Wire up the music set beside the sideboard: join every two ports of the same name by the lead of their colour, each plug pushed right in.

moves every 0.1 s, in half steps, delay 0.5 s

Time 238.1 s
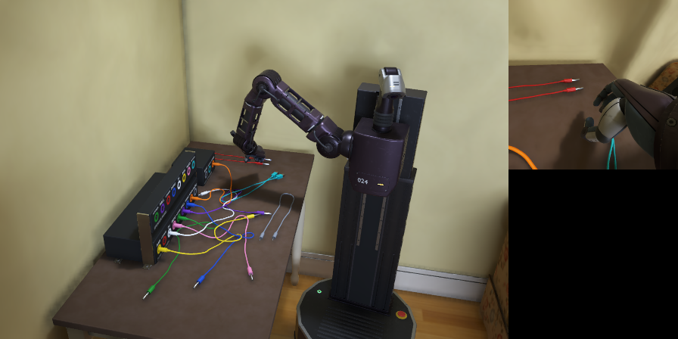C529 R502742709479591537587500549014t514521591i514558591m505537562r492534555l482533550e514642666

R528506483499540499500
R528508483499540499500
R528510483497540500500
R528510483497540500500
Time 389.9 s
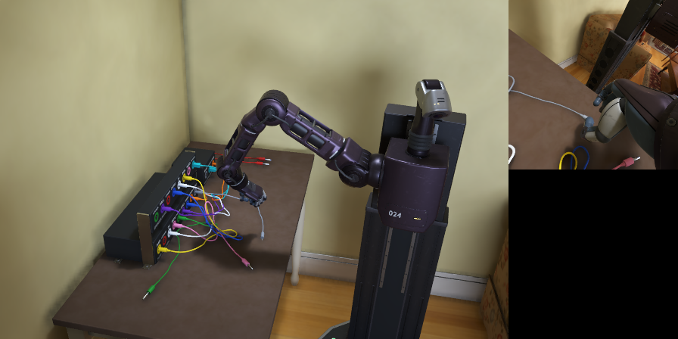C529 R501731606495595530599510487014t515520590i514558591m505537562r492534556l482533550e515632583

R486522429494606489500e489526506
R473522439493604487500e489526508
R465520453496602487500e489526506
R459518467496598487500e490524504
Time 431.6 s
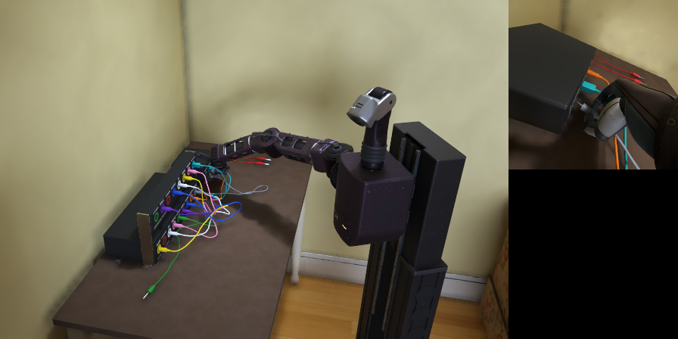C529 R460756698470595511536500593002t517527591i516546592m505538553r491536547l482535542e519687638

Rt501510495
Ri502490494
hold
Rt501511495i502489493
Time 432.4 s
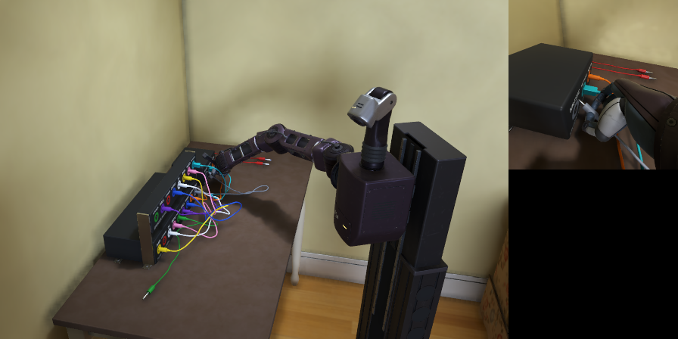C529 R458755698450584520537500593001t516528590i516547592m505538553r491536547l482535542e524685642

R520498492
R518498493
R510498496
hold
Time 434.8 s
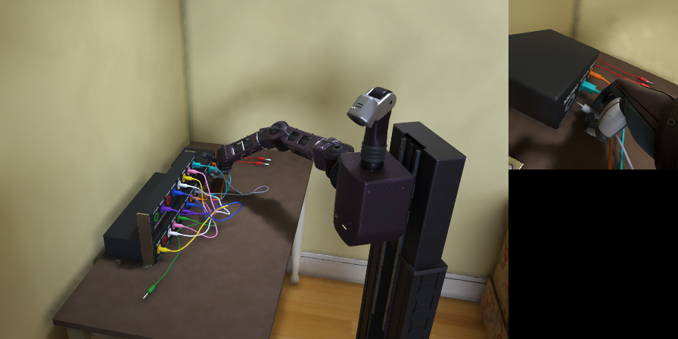C529 R462755697464593509523500597001t515528591i515547592m505538553r491536547l482535542e527683644

hold
hold
hold
hold
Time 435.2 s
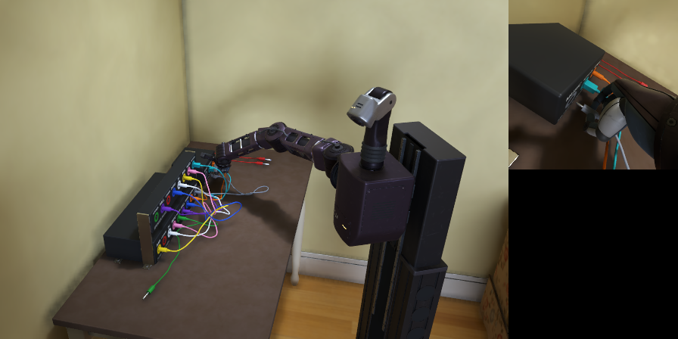C529 R462755697473596504517500599001t515528591i516547592m505538553r491536547l482535542e525683642

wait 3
R500498497500504500500
R499498499500508500500
R497498497500512500500
R497498497500512500500
R496498499500510500500
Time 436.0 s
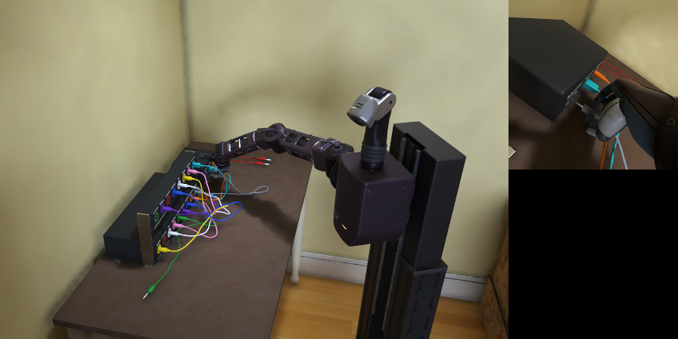C529 R462755697477597503514500599001t515528591i516547592m505538553r491536547l482535542e523684642

R496498499501510499500
R492498500
R487498501503504503500
R490496501504502516500
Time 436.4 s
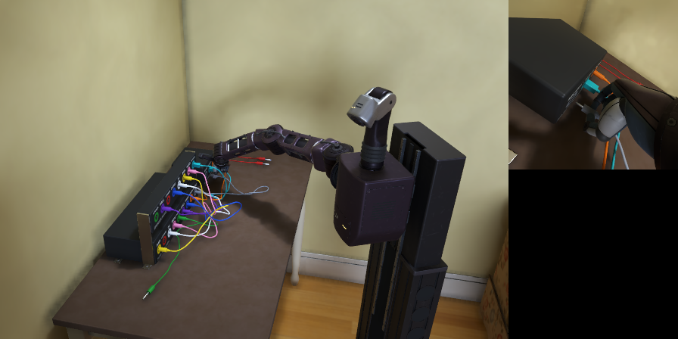C529 R462755697478597504518500598001t515528591i516547592m505538553r491536547l482535542e522685640

R499498499507500530500
R504498499510500538500
R504500496510500538500
R501498496506500525500
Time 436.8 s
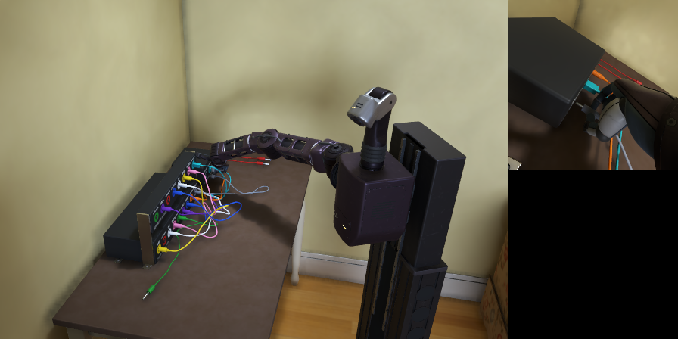C529 R460755697478597506525500597001t515528591i516547592m505538553r491536547l482535542e517688636

hold
hold
R500498497501500501500
hold
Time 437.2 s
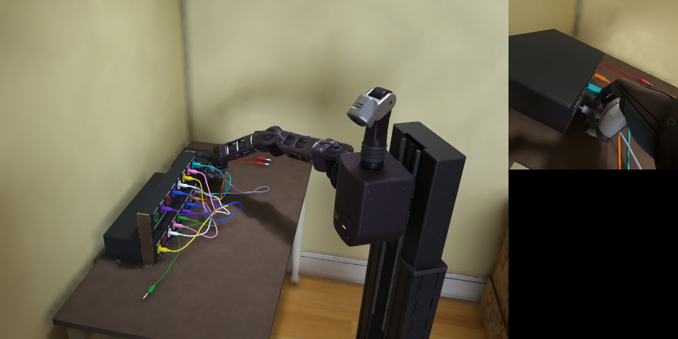C529 R458755698463592510525500597001t514528591i516547592m505538553r491536547l482535542e522685640

hold
hold
hold
Rt503508496
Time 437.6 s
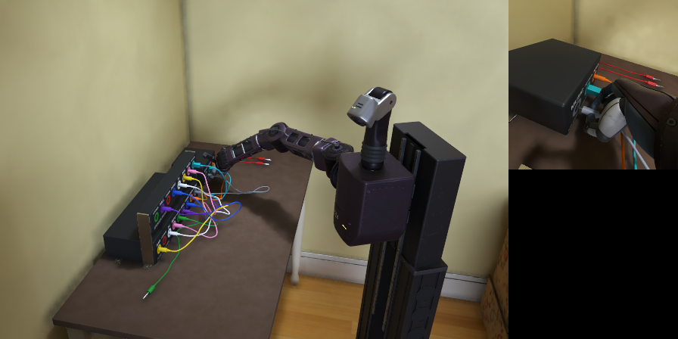C529 R458755698453588512525500597002t514528591i516547592m505538553r491536547l482535542e526684643

Rt503512494i502487492m500500501l500500501
R500496494500504500500t504521487i504481484r500500501
R499496493500506500500t505526481i506477478
R496496493500508500500
R493496496500506500500t505527481i506476478m500500499r500500499
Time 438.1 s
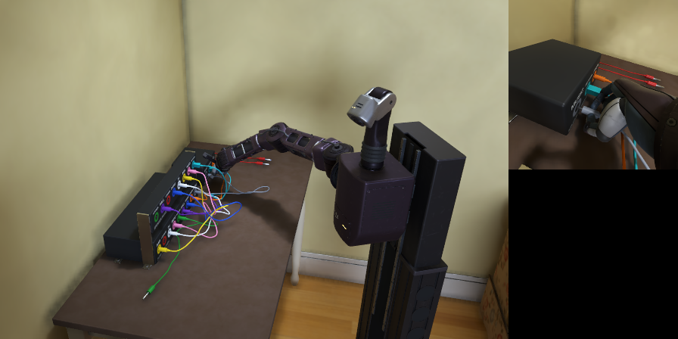C529 R458755698453587512525500597002t514528591i516547592m505538553r491536547l482535542e526684643

R490496499500506500500i507476477
R487498499500506500500
R487498499500506500500
R484498499500506500500
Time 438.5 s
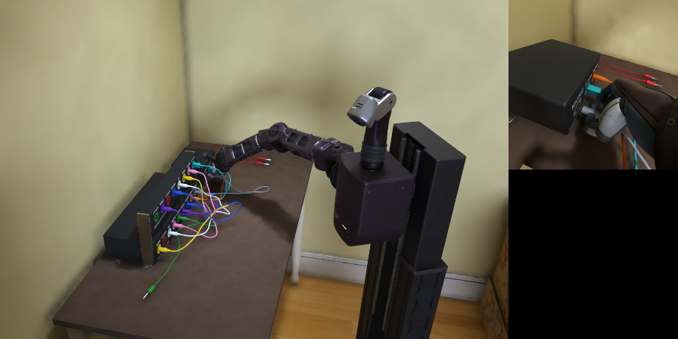C529 R458755698453587513527500596001t514528591i516547592m505538553r492536548l481535543e526684643

R484498499500506500500
R484498499500508500500
R484498499501508501500
R483498497501508501500
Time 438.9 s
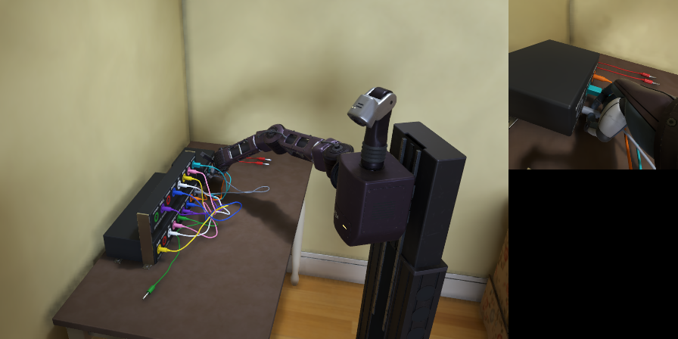C529 R457755698454587515532500595001t514529591i515547592m505538553r492536547l481535543e523685641

R483496497501510501500t508525480i507475477
R483496497500508500500
R486496497500500500500
R487494499500490500500
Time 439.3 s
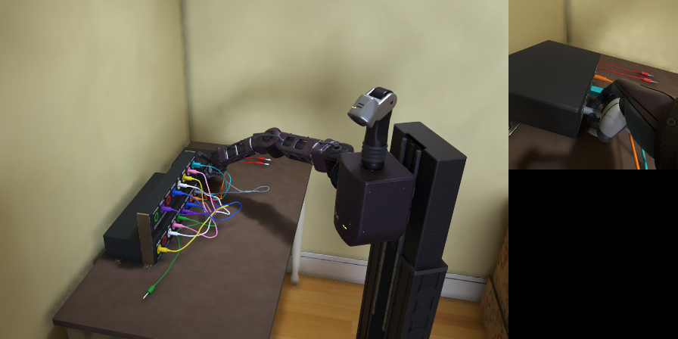C529 R455755698455588517536500593000t512530591i515548593m505538553r492536547l481535543e519687638

R489496500499486501500t510524482
R492498500499486501500
R494498497
R496498496500498500500
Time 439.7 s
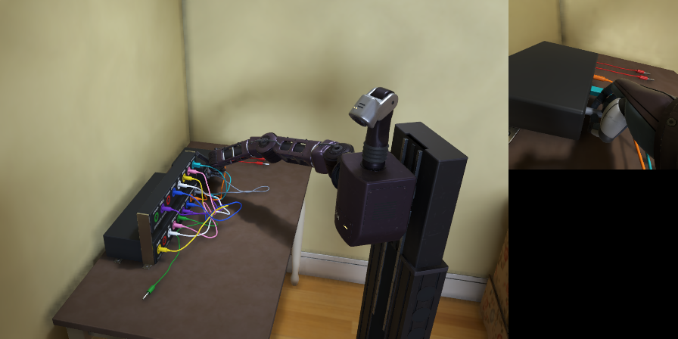C529 R454755698456587521542500591000t508531589i515548593m505538553r492536547l481535543e516690634

R497498494
hold
hold
hold
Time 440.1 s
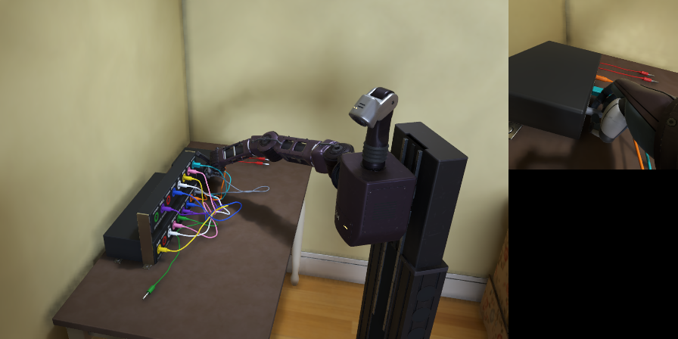C529 R454755698454587517536500593000t508531589i515549593m505538553r492536547l481535543e518689636

hold
R501498496t507517490i505481487
R507498496t502504498i501495498
Rt500499500i500501500
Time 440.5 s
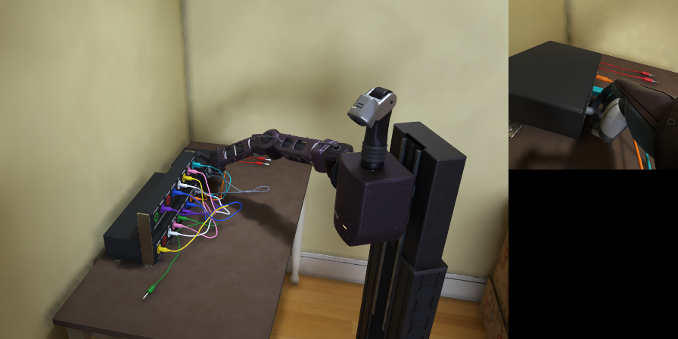C529 R454755698454587517536500593000t508531589i515549593m505538553r492536547l481535543e519688637

Rt499496500i500504500
Rt499493500i499507499m500500501r500500501l500500501
R506496497t502489501i499510498m500499505r500498503l500499503
R511476497t504493501i499507499r500498505l501498504e511474514
R523456494t505497500i500503499m500500505r500499503e534456531
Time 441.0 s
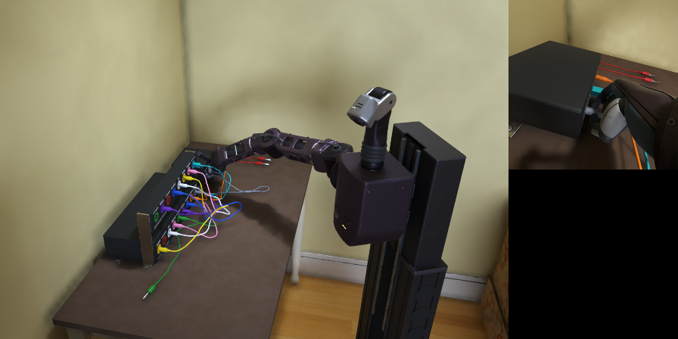C529 R455755698454587517535501594000t509530590i515549593m505538553r492536547l481535543e520687638

R548444489t503500500i500499500m500500505r500500502
R575444482m500500504r500500502l500500501
R596450478500500497500m500500503l500500501
R601458477r500500502l500500501
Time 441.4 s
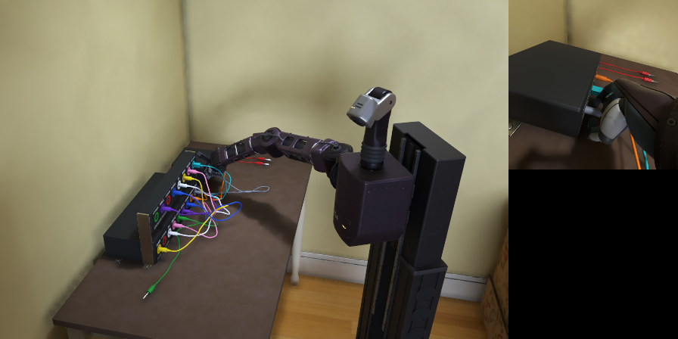C529 R455754698454587517535500594013t510522590i514558592m505537556r492535549l481535545e520687639

R585470478t501500500r500500502l500500501
R561478485l500500501
R533488490
Rr500500501l501500501
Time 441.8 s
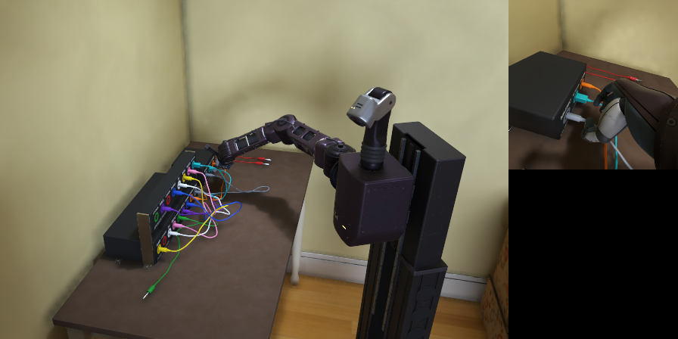C529 R465745696455587517535500594014t513520590i514558592m505537561r492534553l482533548e533678648

hold
hold
hold
hold
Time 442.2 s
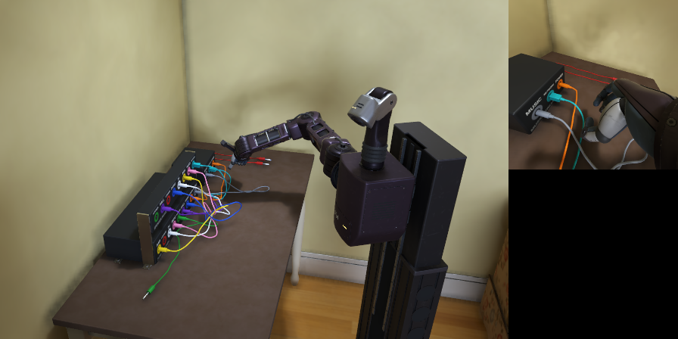C529 R480739692455588517535500594014t514521590i514558592m505537562r492534555l482533549e553677654

hold
R499500499
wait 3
B499498501
B495493503
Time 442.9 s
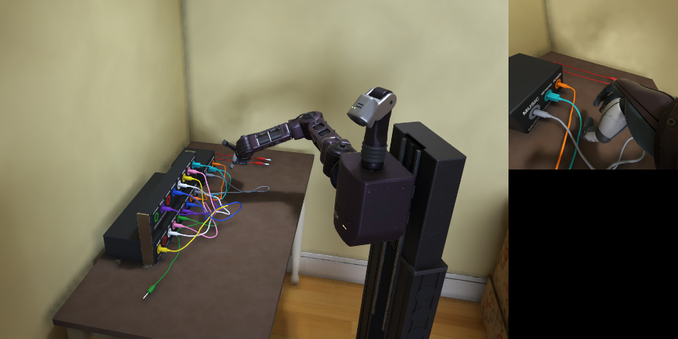C529 R481739692456588517535500594014t514521590i514558592m505537562r492534556l482533550e555677655

B490485506
B485476510
B480468513
B476461516
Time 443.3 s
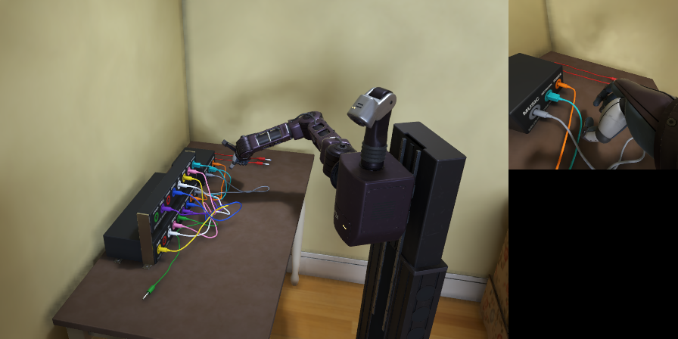C529 R481739692456588517535500594014t514521590i514558592m505537562r492534556l482533550e555677654

B472455518
B469450520
B466445522
B464442524
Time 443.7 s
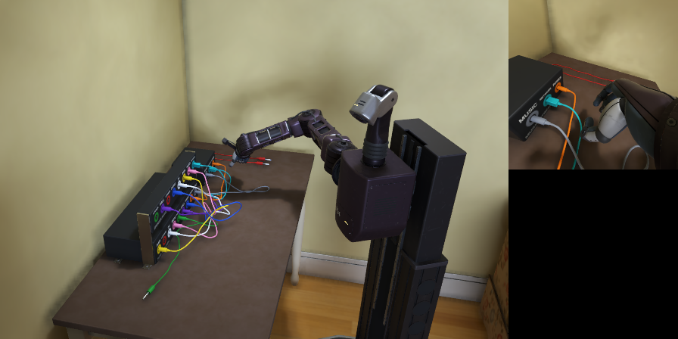C529 R480739698455588516533500594014t514521590i514558592m505537562r492534556l482533550e555677660

R501500499 B463440525
B463440525
B464440524
B465442523
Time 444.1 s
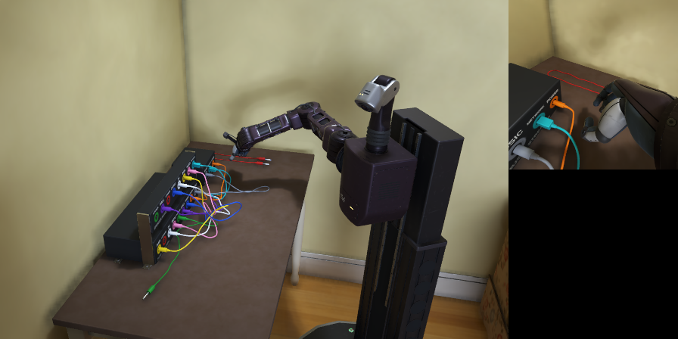C529 R479739713455588513528500596014t514521590i514558592m505537562r492534556l482533550e556677678

B466445522
B468449521
B471454519
B475459517
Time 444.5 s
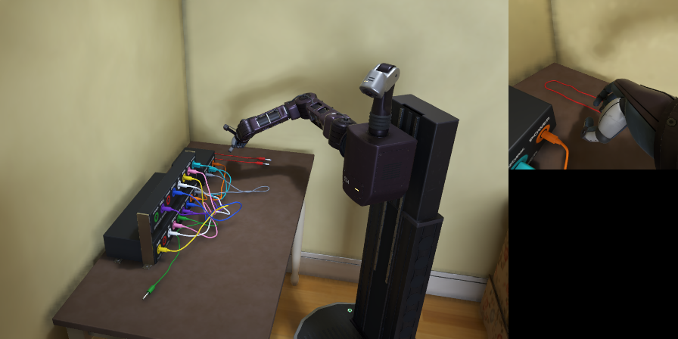C529 R477739732454588510521500598014t514521590i514558592m505537562r492534556l482533550e556677703

B479466514
B484474511
B488482507
B494490504
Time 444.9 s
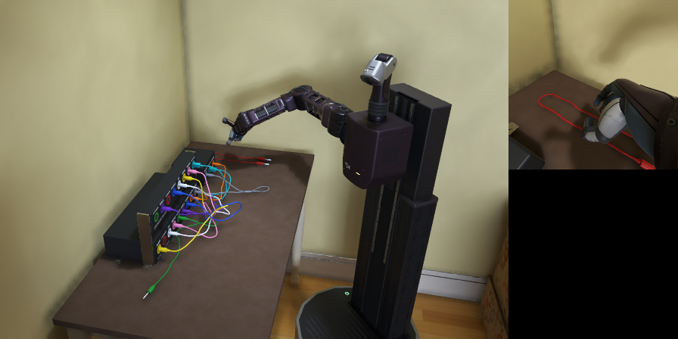C529 R473739750453588507515500599014t514521590i514558592m505537562r492534556l482533550e554677726

hold
hold
hold
hold
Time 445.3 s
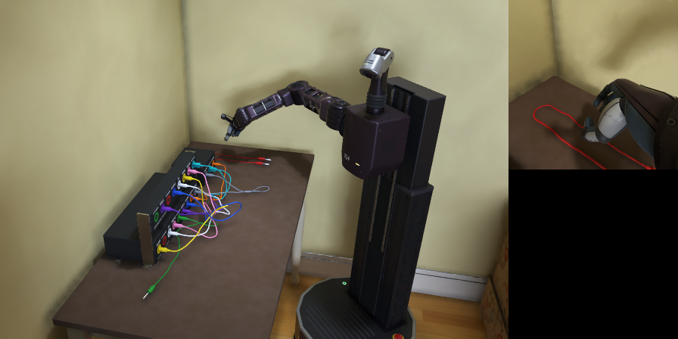C529 R470739760453588505511500599014t514521590i514558592m505537562r492534556l482533550e552677741

hold
hold
R497498497501496501500
R492498500503488500500
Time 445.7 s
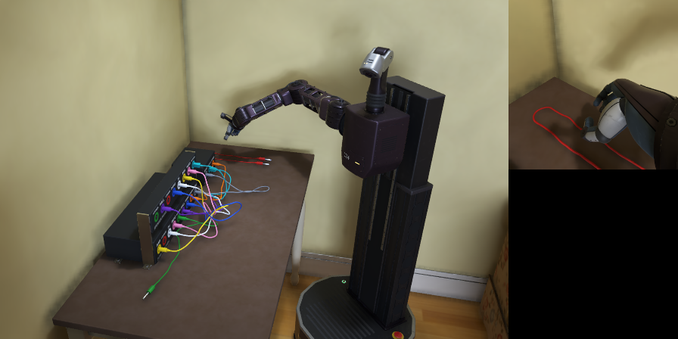C529 R470739761453588505510500599014t514521590i514558592m505537562r492534556l482533550e551677743

R484498504506478500500
R479498507510470499500
R473498504514460500500e499490501
R470496501517450500500e499486501
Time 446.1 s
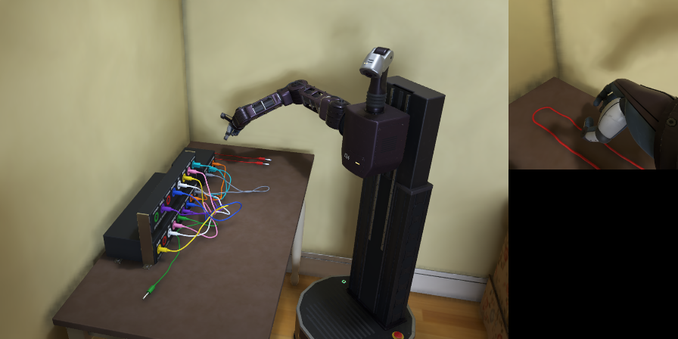C529 R470739761453588505510500599014t514521590i514558592m505537562r492534556l482533550e551677743

R470496498520442497500
R470496496524434496500
R472496489528426494500
R479498481531418492500
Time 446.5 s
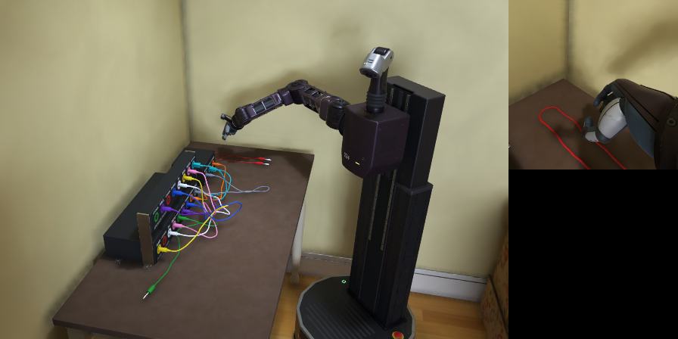C529 R466739762453588502495495600014t514521590i514558592m505537562r492534556l482533550e551677743

R487502473534412489500
R499508467535408487500
R512514460537404486500
R524518456537400486500e473468487
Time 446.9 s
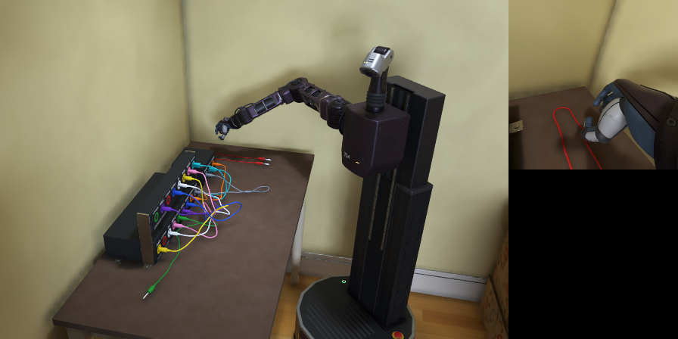C529 R460739762455589495456482588014t514521590i514558592m505537562r492534556l482533550e552675743

R540524452537394483500e473474487
R563534449533388476500e480484489
R572530459526396478500e482492490
R578526468520406480500e484498493
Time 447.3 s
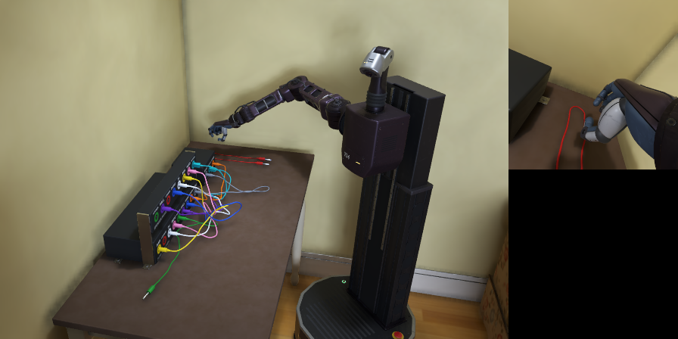C529 R459740757467594493414472542014t514521590i514558592m505537562r492534556l482533550e552673743

R584522474514412480500e480498491
R586516479510418479500e484500493
R584512485504424479500e482504490
R578506491502434482500e487504493
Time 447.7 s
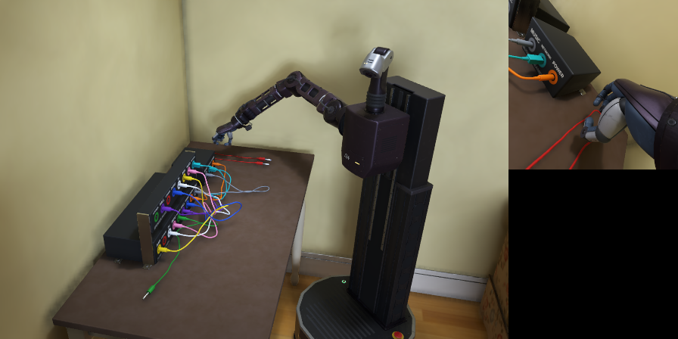C529 R467745749481598497406481472014t514521590i514558592m505537562r492534556l482533550e548668742

R571502495497446483500e487508496
R561498496496456484500e492508497
R548498497496466487500e490508496
R534496497497476491500
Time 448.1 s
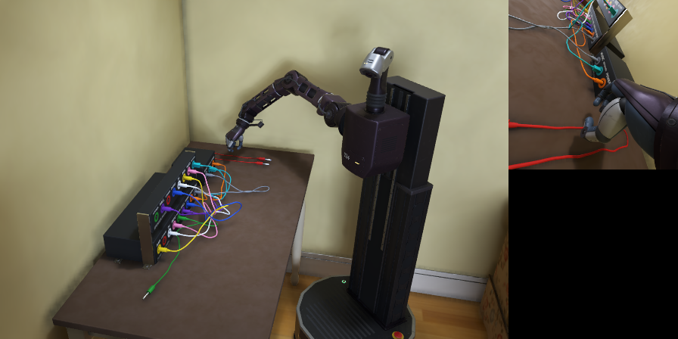C529 R483749744495600499436496423014t514521590i514558592m505537562r492534556l482533550e545666740

R520496497497486494500
hold
hold
R501500499
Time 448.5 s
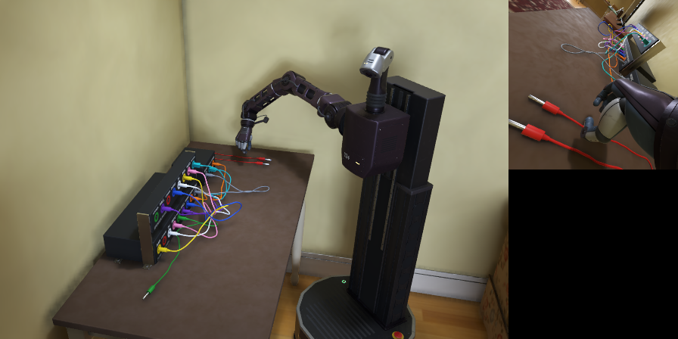C529 R496749743507600498467500406014t514521590i514558592m505537562r492534556l482533550e543666739

hold
hold
hold
hold
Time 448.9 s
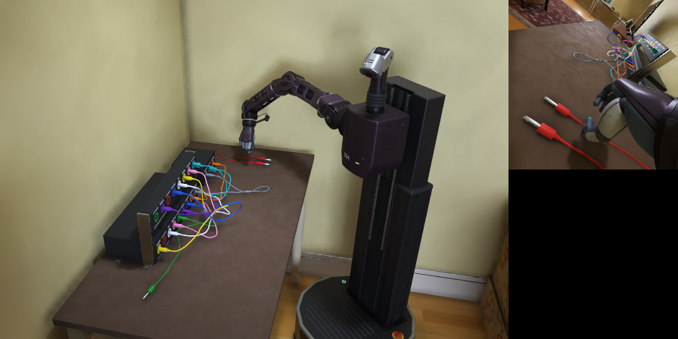C529 R500749743510599497475499403014t514521590i514558592m505537562r492534556l482533550e542666738

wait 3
R516508490
R534518483503500500500
R545530480
R543538480
R528544486
R514546492
R506542497
R503534497
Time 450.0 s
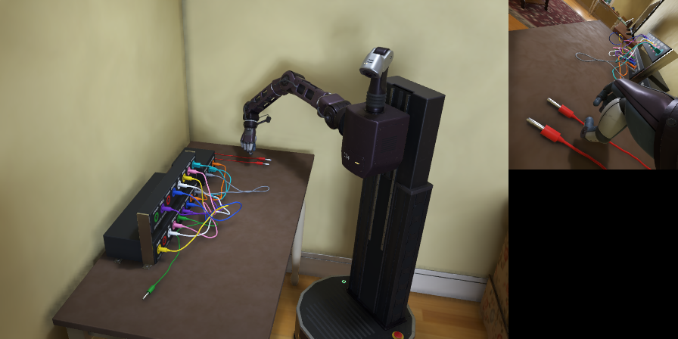C529 R502751742510599497475500403014t514521590i514558592m505537562r492534556l482533550e543665738

R500520497
R500508497
hold
hold
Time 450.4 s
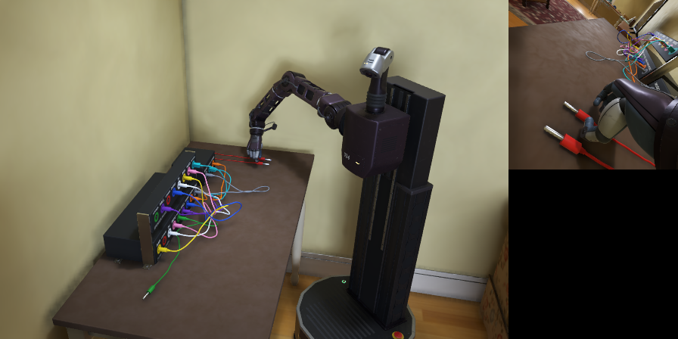C529 R508759739510599498475501403014t514521590i514558592m505537562r492534556l482533550e543666739

hold
hold
R501498499t500510500i500495500
R501498501
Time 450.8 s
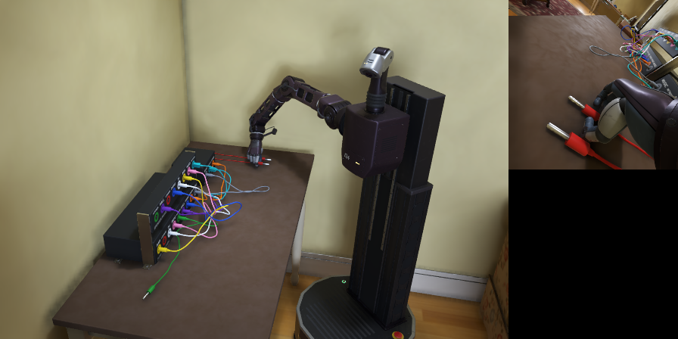C529 R509764739510599498475501403014t514521590i514558592m505537562r492534556l482533550e543671739

R501500501i500495500
R501500501t500499500i500495500
R501500501t500494499i500498499
Rt500499498i501495497m500500499r500500499l500500499
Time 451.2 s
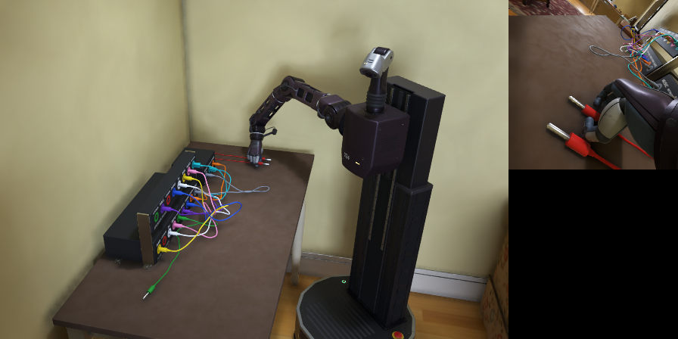C529 R509764739510599498475501403014t514521590i514558592m505537562r492534556l482533550e543671739

Rt501505497i502493496m500500497r500500497l500500498
R501500499t501509496i502491496
Rt501508497i501492497m500500497l500500498
R501496499t501508497i501492497m500500497r500500498l501500498
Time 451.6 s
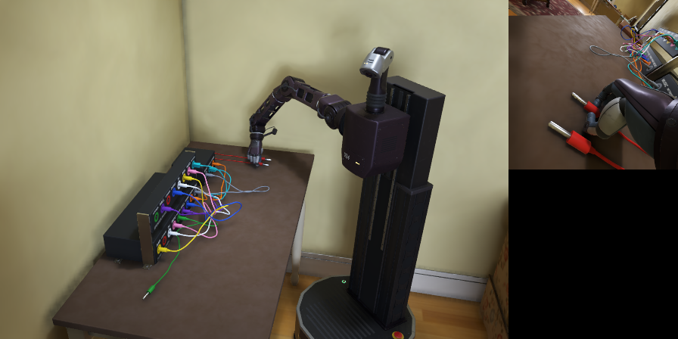C529 R509764740510599498475500403003t514529591i515553592m505537562r492534556l482533550e543671739

R501480499t501509497r500500498
R501464499i501491496m500500497r500500498l500500498
R501456499r500500498l500500498
R500458497
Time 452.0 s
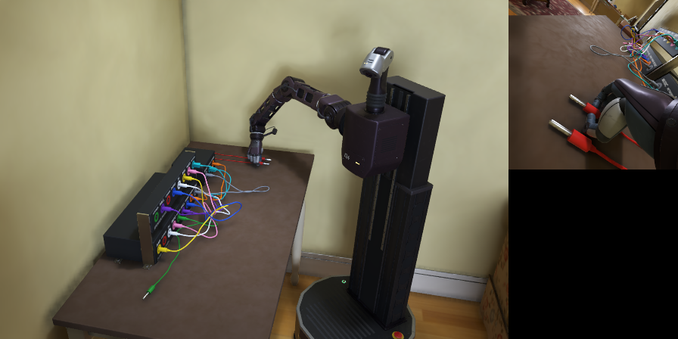C529 R509764740510599498475501403003t514527589i516549590m505537560r492534553l482533548e543671739

R500472497i502491495m500500498r500500498l500501498
hold
hold
Rm500501499r500501499l500501499
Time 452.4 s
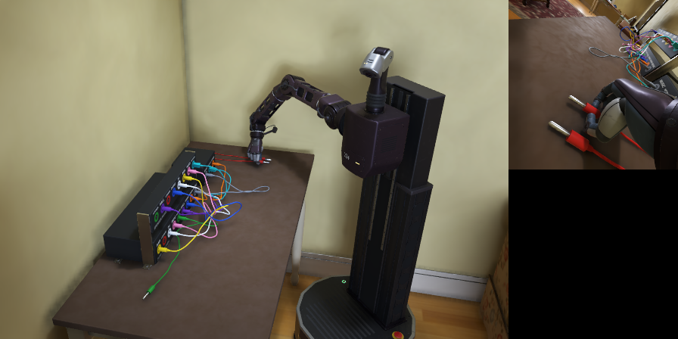C529 R509761740510599498475501403002t514528590i515549591m506537556r492534551l483533546e543668739

hold
hold
R503480497t502514493i502486492r499501499
R504460493500502500500t503518490i503483489
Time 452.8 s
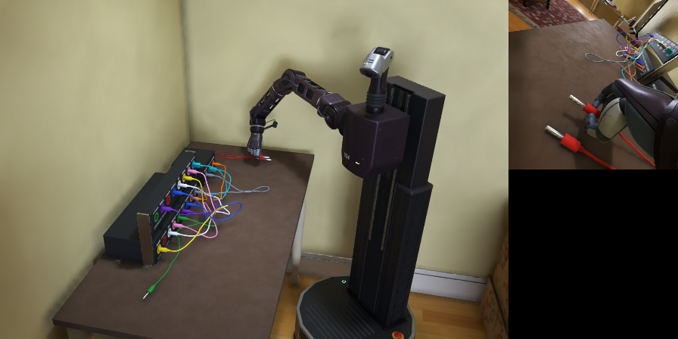C529 R509755740510599498475501403002t514528590i516549591m506537554r492534549l482534544e543663738

R514448480499512499500i503483488r500501499
R528454463497524497500t503519489i503482488
R537466455499534496500r500501500
R541478451499536496500
R541486451497536494500
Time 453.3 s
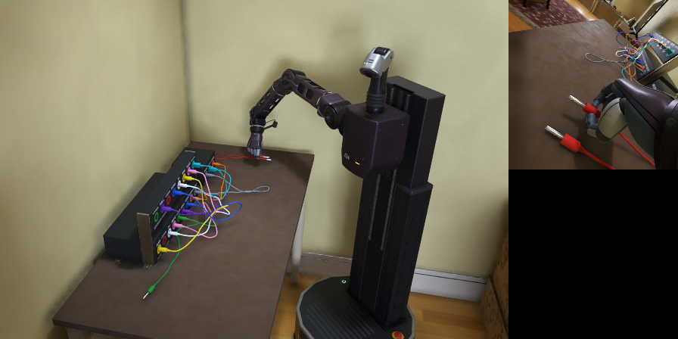C529 R509755740510599498475501403003t514528590i516548591m506538553r492535548l482535543e543662738

R541490451496536496500t503518490i503483488
R538492451496536496500t503517491i503484489
R538494451497534497500t503516492i503485490
R538496451497534497500t503515492
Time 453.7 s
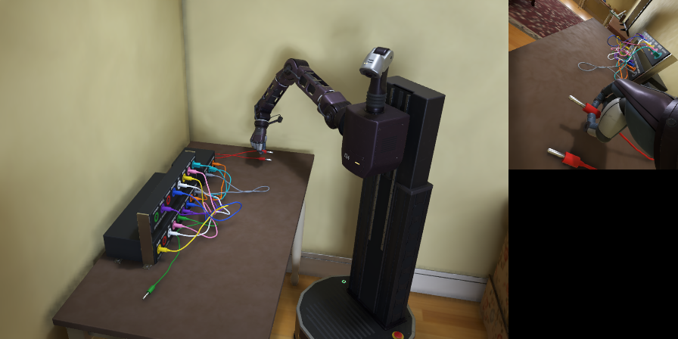C529 R513746735511599496462500408002t514528590i516548591m506538553r492536547l482535543e546649736

R540496452496534496500i503486491
R538498454496534496500t502515493
R536498456496532496500
R528500463497526497500
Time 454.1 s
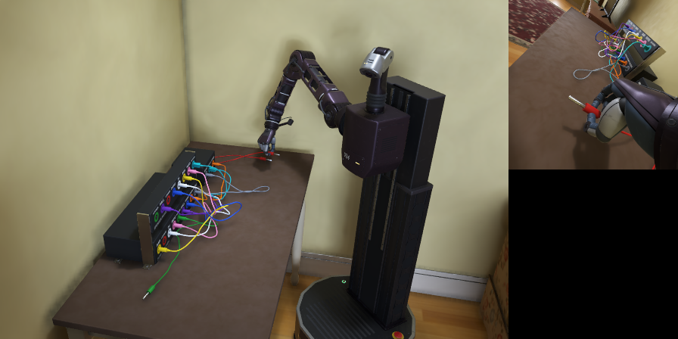C529 R521744725512599491440500420002t514528590i516548591m506538553r492536547l482535543e552641736

R523500472499518499500t503515492
R511500483
hold
hold
